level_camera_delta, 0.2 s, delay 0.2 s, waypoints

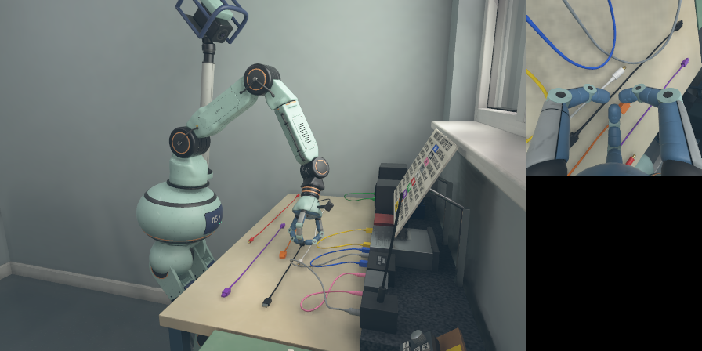R 108 442 1035, -23 82 -53, -96 -29 -3, 15, tips 0 -15 132, 14 8 133, -14 8 133. Base. Camera 487, -1 21 98, 100 3 0

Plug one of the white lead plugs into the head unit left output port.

R496521475500500500501t500500500i500500501m499500500 B500500500
